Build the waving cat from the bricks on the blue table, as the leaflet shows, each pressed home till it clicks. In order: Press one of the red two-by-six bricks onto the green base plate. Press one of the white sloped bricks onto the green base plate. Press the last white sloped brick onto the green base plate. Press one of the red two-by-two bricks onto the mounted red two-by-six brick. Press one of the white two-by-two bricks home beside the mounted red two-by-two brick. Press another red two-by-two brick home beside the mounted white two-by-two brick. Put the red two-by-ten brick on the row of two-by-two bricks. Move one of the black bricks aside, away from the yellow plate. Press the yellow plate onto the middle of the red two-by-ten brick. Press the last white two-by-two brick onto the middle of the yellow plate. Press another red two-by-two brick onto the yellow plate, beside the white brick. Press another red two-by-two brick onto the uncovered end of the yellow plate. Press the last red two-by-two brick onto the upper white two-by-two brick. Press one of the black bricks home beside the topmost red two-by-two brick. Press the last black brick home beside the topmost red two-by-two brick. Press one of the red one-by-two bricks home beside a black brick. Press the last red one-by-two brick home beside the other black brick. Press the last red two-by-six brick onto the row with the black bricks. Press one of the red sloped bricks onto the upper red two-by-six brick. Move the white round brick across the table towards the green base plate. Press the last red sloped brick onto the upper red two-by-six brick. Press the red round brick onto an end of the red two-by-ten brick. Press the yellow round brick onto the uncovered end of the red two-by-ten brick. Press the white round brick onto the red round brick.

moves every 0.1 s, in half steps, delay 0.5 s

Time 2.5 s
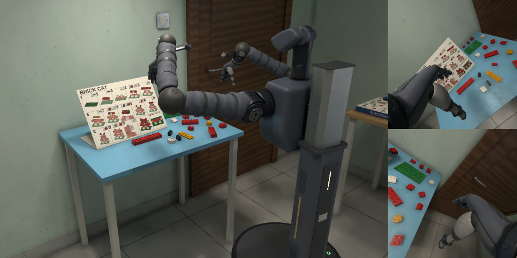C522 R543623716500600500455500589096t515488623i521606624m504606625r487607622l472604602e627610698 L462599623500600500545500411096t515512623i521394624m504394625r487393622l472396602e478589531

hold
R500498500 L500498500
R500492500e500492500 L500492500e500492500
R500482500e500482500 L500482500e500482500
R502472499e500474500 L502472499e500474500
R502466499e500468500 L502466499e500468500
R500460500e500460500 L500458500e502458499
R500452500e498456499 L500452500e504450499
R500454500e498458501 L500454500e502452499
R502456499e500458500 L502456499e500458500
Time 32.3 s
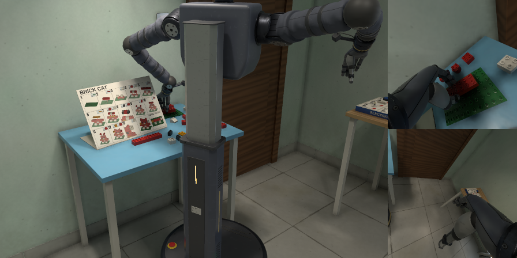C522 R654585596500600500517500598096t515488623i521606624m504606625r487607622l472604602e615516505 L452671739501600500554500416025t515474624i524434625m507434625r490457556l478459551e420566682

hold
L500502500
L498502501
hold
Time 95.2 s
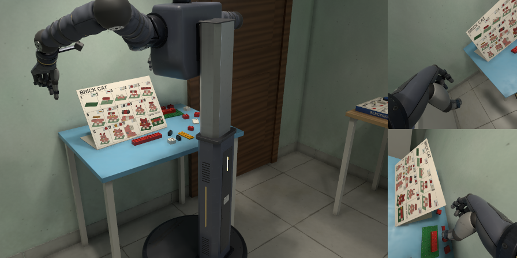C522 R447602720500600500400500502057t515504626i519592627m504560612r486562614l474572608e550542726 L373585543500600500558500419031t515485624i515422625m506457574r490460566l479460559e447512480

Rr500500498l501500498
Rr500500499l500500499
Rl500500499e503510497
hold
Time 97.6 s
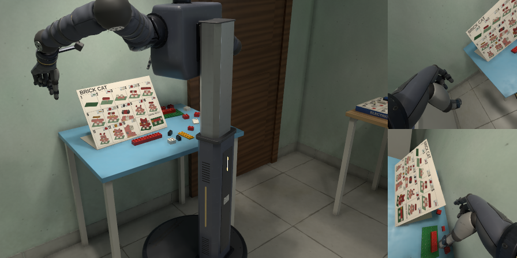C522 R447602720500600500400500502072t515488623i515605624m506544574r490540567l479539560e548574717 L373585543500600500558500419031t515485624i515422625m506457574r490460566l479460559e447513480

R573566479500488500500t500512500i500487500e568512439
R573574477500486500500t500512500i500486500
R570578476499486498500t500507500i500488500
R566580477499488498500t500505500i500494500
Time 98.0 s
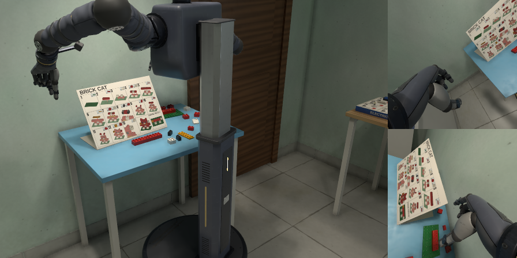C522 R450605719500600500400500500063t515494624i515601625m506544574r490540567l479539560e550573716 L373586543500600500558500419031t515485624i515422625m506457574r490460566l479460559e447512480

R567582479500488500500i500497500
R566584477500486500500t501511499i501489499m500500498r500501498l500500498
R564584477502486499500t500501500i500497500m500500499r500501500l501500500
R560584479501486498500t500509499i500490499m500500498r500501498l500500499
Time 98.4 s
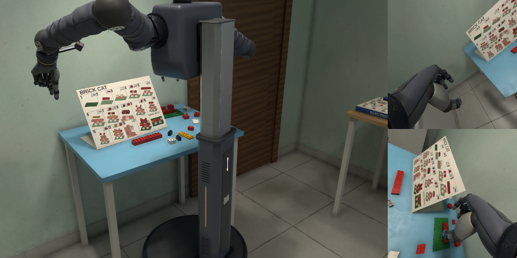C522 R466620714499600500400499490038t515511624i515584625m506544574r490540567l479539560e565575703 L373585543500600500558500419031t515485624i515422625m506457574r490460566l479460559e447512480

R559584479499488498500t499496500i499505500m500500501r500500501l500500501
R557584480500488500500
R553584483500488500500i500507501
R542572486500490500500
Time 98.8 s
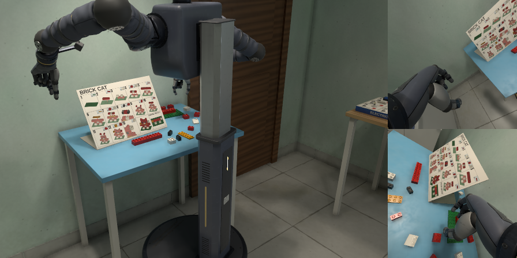C522 R480638709500600500402500481026t515518624i516574625m506544573r490540565l479539559e575577689 L373585543500600500558500419031t515485624i515422625m506457574r490460566l479460559e447512480

R526554490
R511528495
R502508499
hold
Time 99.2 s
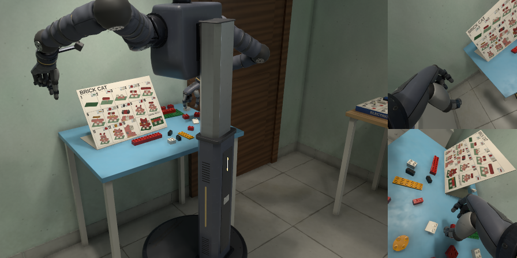C522 R493656705500600500404500472029t515516624i515577625m506544574r490540566l479539559e579577681 L373585543500600500558500419031t515485624i515422625m506457574r490460566l479460559e447512480

hold
R500512500500498500500t501505501i500496500
R500524500i500495500
R500528500500498500500t501505500i500495500
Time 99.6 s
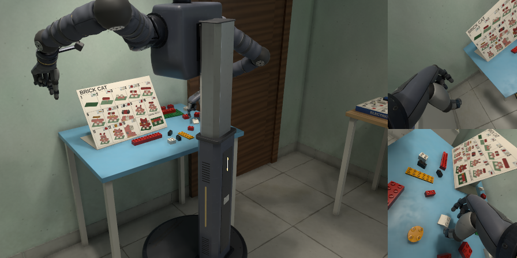C522 R498666703500600500405500469031t514515624i515579626m506544574r490540566l479539559e578580678 L373585543500600500558500419031t515485624i515422625m506457574r490460566l479460559e447512480

R500526500t500505500i500494500
R500522500t500505500i500494500
R500514500i500494500
Rt500505500i500494500
Rt500505500i500494500
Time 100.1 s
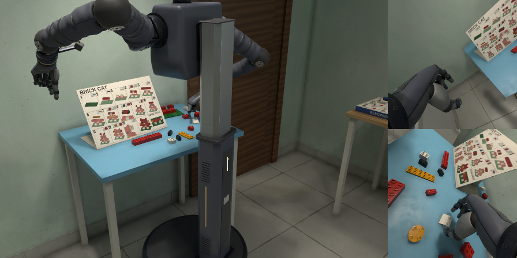C522 R498668703500600500405500468027t515518625i515576626m506544574r490540566l479539559e577581678 L373585543500600500558500419031t515485624i515422625m506457574r490460566l479460559e447512480

Rt500503499i500497499
R501496502t500507498i500493498m500500499r500500498l500500499
R501474502t500511497i501489497m500500497r500500497l500500497
R495450505500498500500t501512497i502488497l501500497
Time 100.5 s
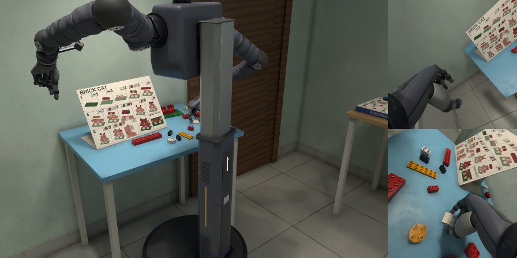C522 R498673703500600500406500467018t515524625i516569626m506544574r490540566l479539559e576584677 L373585543500600500558500419031t515485624i515422625m506457574r490460566l479460559e447512480

R473448529500494500500t501512497i502487497m500500497r500500497
R451462554500490500500m500500497r500500497l501501498
R437476572500488500500m500500497l500500498
R432488576499486498500m500500497r500500497l500500498
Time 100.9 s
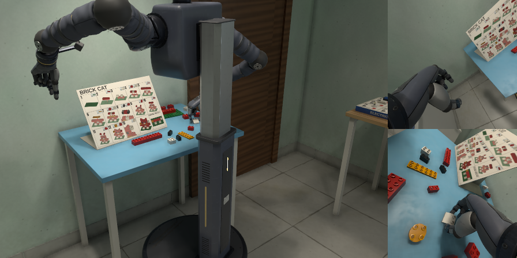C522 R498672703500600500405500467016t515525624i515568626m506544574r490540565l479539559e576584677 L373585543500600500558500419031t515485624i515422625m506457574r490460566l479460559e447512480

R432492576500486500500m500500497l500500498
R434492575500488500500m500500497r499500497l500501498
R435494573500488500500
R438498568501488502500m500500497r500501498l500501498
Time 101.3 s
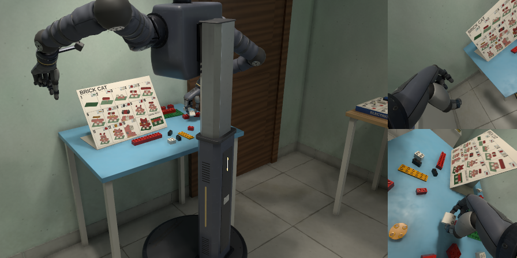C522 R491663711500600500407500462015t515526624i515567626m506544569r491540562l479540556e574581685 L373585543500600500558500419031t515485624i515422625m506457574r490460566l479460559e447512480

R452510551501492502500
R468518534500496500500
R485514515m500501499r499501499l500501499
R497504503
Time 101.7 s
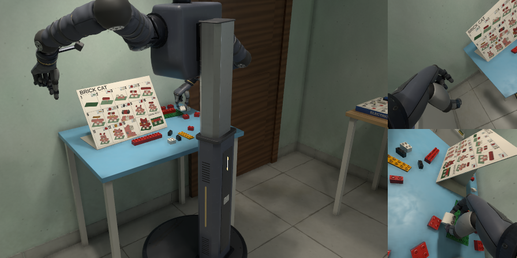C522 R476661728501600500412501453015t515526624i515567626m506544566r490540559l479540553e559586699 L373585543500600500558500419031t515485624i515422625m506457574r490460566l479460559e447512480

hold
R500500500r500502499
Rt502515497i502485496
R498510501t502522494i503478493r500501500
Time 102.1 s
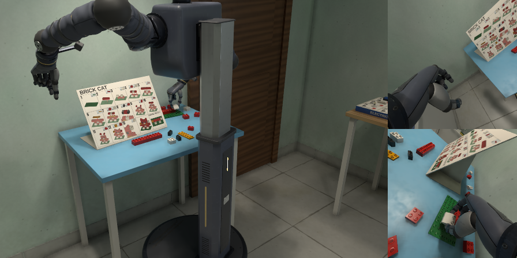C522 R467663738500600499414500448015t515526624i515567626m506544563r490541557l478541552e544591705 L373585544500600500558500419031t515485624i515422625m506457574r490460566l479460559e447512480

R498520501t502523493i503477492
R499524502t502524493i504476492
R499522502
R499518502
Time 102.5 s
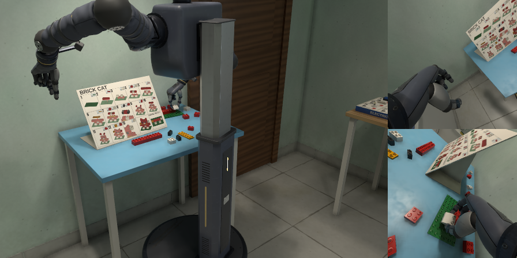C522 R467664738500600500414500448015t515526624i515567626m506545563r490543556l478542551e543592705 L373585543500600500558500419031t515485624i515422625m506457574r490460566l479460559e447512480

R499516502
R499512502
R499508502
hold
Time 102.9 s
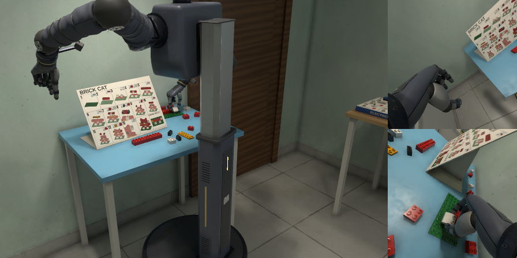C522 R466668738500600500414500448015t515526624i516567626m506545563r490543556l478542551e540594705 L373585543500600500558500419031t515485624i515422625m506457574r490460566l479460559e447512480

hold
hold
R500510500
R502514499
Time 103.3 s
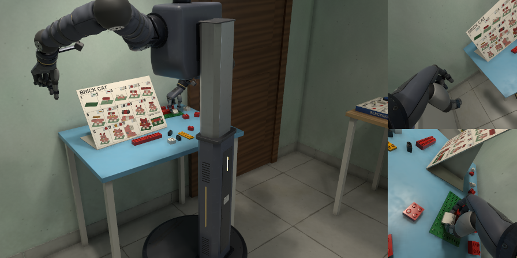C522 R466671738500600500414500448015t515526624i517567626m506545563r490543556l478542551e539595704 L373585543500600500558500419031t515485624i515422625m506457574r490460566l479460559e447512480

R502520499
R501522498
R502520499
hold
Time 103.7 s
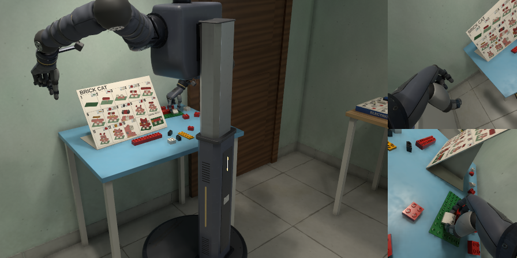C522 R466671739500600500414500448015t515526624i517567626m506545563r490543556l478542551e538595704 L373585543500600500558500419031t515485624i515422625m506457574r490460566l479460559e447512480

R502514499
R502508499
hold
hold
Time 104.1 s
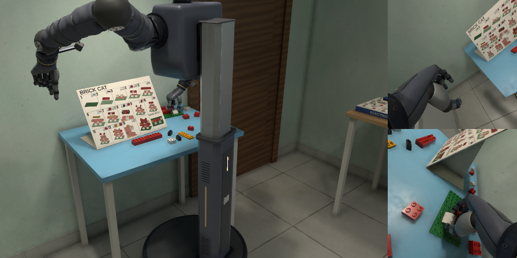C522 R466672739500600500414500449015t516526624i517566626m506545563r490543556l478542551e537595704 L373585543500600500558500419031t515485624i515422625m506457574r490460566l479460559e447512480

hold
R502506499t501518495i501482494
R502502499t500506499i500494499
R502502499t500499500i500501500
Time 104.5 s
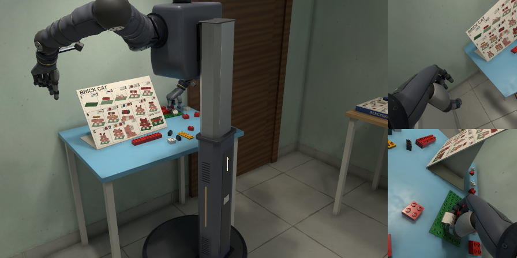C522 R466672739500600500414500449015t516526624i517566626m506545563r490543556l478542551e537595704 L373586543500600500558500419031t515485624i515422625m506457574r490460566l479460559e447512480

R502500499t500498500i501502500
Rt500497500i501503500
R500496500t501496500i501504500
R497472503498506499500t500491500i500510500m500499505r500499502l500498504
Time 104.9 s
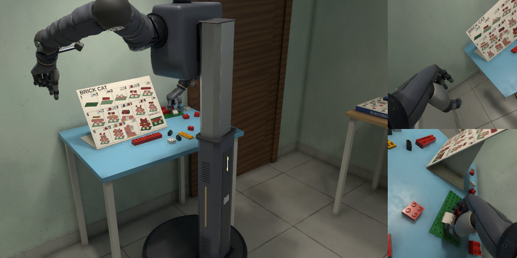C522 R466672739500600500414500448015t516526625i516566626m506545563r490543556l478542551e538595704 L373586543500600500558500419031t515485624i515422625m506457574r490460566l479460559e447512480

R491450507495512497500i499509500m500499506r500498506l500499503
R477446513490520495500i498506500m500500507r500499505l501498506
R460454520483528492500m500500506l501500503
R443468518481534493500m500500505r500500502l500500503
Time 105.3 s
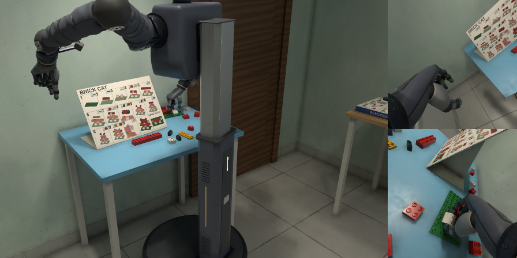C522 R466672738500600500414500448020t516523625i517570626m506545563r490543556l478542551e538595704 L373585543500600500558500419031t515485624i515422625m506457574r490460566l479460559e447512480

R435482512481534493500r500500502l500500502
R435492504480532495500m500500502r500500502
R435500498480532497500r500500502
R436508493481534499500l501500501
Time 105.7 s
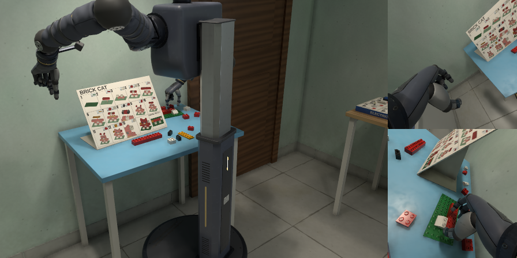C522 R463662740503600494409500459032t515515625i516579626m506544569r490541561l478540556e539593706 L373585543500600500558500419031t515485624i515422625m506457574r490460566l479460559e447512480

R437514489481534499500
R439518484481534499500r500499501
R441518482482534501500l500499501
R444520479482532503500r500499501
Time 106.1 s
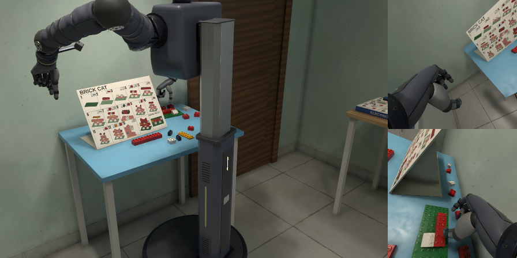C522 R449659742504597478402500483032t515514625i515579626m506544574r490541564l478540558e529594709 L373585543500600500558500419031t515485624i515422625m506457574r490460566l479460559e447512480

R444518479483532505500
R445518476481534506500
R445518474481534506500
R446518472481532507500
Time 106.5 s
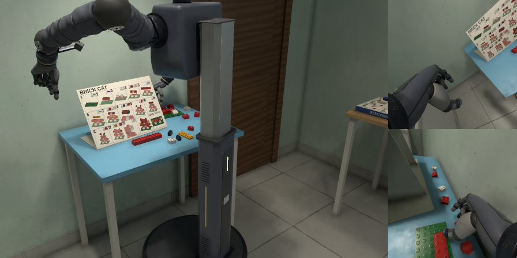C522 R435661739497593463400500508032t515514625i515579626m506544574r490541565l479540559e519598707 L373585543500600500558500419031t515485624i515422625m506457574r490460566l479460559e447512480

R446514470484532509500
R435508460490524507500
R427500454493516504500
R432494459497508503500
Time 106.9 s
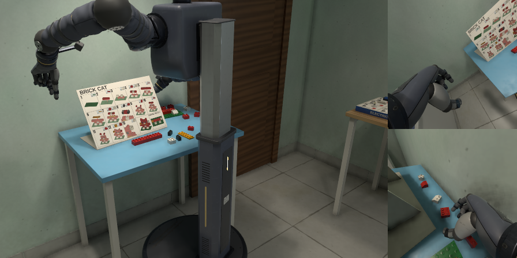C522 R422665733484586452406500533032t515514625i515579626m506544574r490540566l479539560e512602702 L373585543500600500558500419031t515485624i515422625m506457574r490460566l479460559e447512480

R449496469
R472498483
R493498496
hold
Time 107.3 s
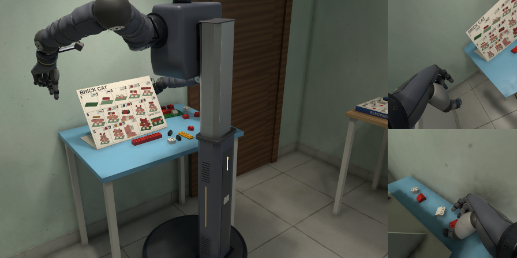C522 R408667725469580448414500551032t515514625i515579626m506544574r490540566l479539560e506606695 L373585543500600500558500419031t515485624i515422625m506457574r490460566l479460559e447512480

hold
hold
hold
R498512501t500505500i500495500
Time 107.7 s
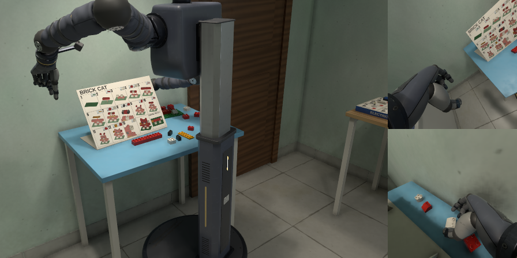C522 R399667720468579448415500553032t516514625i515579626m506544574r490540566l479539560e499607692 L373586543500600500558500419031t515485624i515422625m506457574r490460566l479460559e447512480

R497524503
R496528501t500505500i500494500
R498526501t500505500i500493500
R500522500i500493500
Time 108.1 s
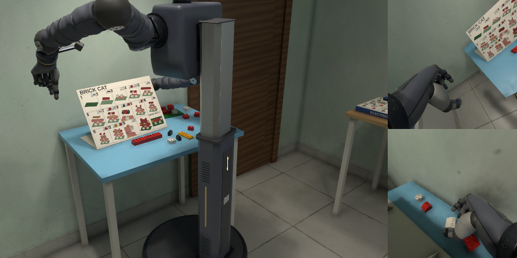C522 R399667720468579448415500553032t515514625i515579626m506544574r490540566l479539560e500607692 L373585543500600500558500419031t515485624i515422625m506457574r490460566l479460559e447512480

R502514499t500504500i500493500
R500506500t499505500i500493500
Rt499505500
Rt499503499i500495498
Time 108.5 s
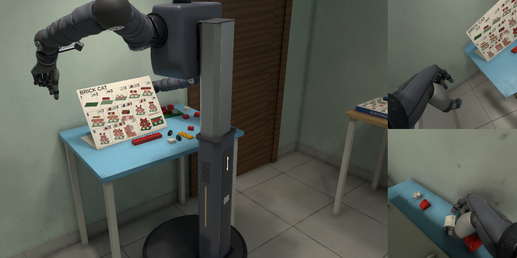C522 R398671720468579448415500553025t516519625i515573626m506544574r490540566l479539560e497607691 L373585543500600500558500419031t515485624i515422625m506457574r490460566l479460559e447512480

R500496500t500508498i501491497m500500498r500500498l500501498
R502472501t501512497i502488496m500500497r500500497l501500497
R509450504500498500500t501513497l501501497
R530460510500490500500t501513497i501488497m500500497r500500497l501501497
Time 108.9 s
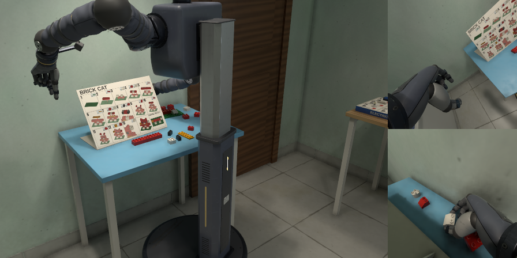C522 R398674720467579448415500553018t516523625i515567626m506544574r490540566l479539560e495607691 L373585543500600500558500419031t515485624i515422625m506457574r490460566l479460559e447512480

R551482517500482500500i501488497m500500497r500500497
R564496519500474500500m500500497l500500498
R573500515498468501500m500500497r500500497l500500498
R585500507498468501500
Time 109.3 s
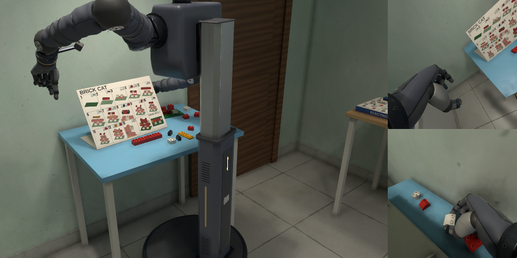C522 R399670720468579448415500553017t515523625i516565625m507544572r490540564l479539558e496607691 L373586543500600500558500419031t515485624i515422625m506457574r490460566l479460559e447512480

R598498499500470500500m500500497r500501497l500501498
R601496490500474500500
R601494482500478500500m500500497r500501498l500501498
R599494476498480499500
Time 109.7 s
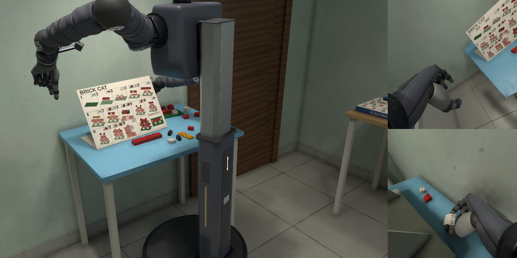C522 R410666723476579444408500539016t515524624i515565626m507544569r490540561l479540555e503606695 L373585543500600500558500419031t515485624i515422625m506457574r490460566l479460559e447512480

R598494470498480499500e580488498
R596496464500482500500m500501499r500501499
R595498460500484500500
R592502457498486501500
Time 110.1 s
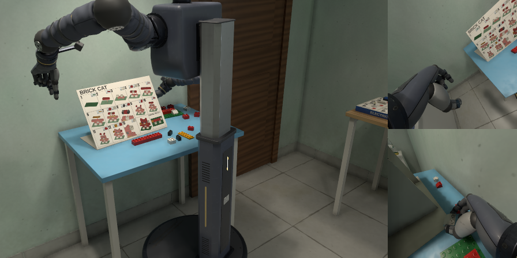C522 R432666722488579440402499519016t515524624i515565626m507544565r490541558l478541552e515604698 L373585543500600500558500419031t515485624i515422625m506457574r490460566l479460559e447512480

R586508459498486499500r499501499
R567518466498490499500
R543524477
R519516488500498500500
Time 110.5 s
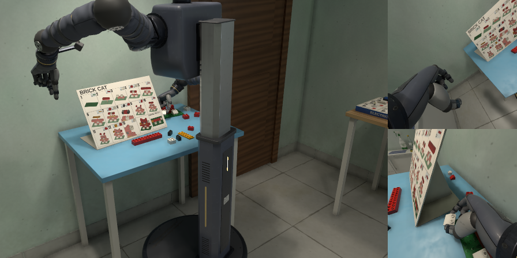C522 R454665715497580440400500506017t515524624i515565626m507545563r490542556l478541551e533603697 L373585543500600500558500419031t515485624i515422625m506457574r490460566l479460559e447512480

hold
hold
R500514500
R500526500
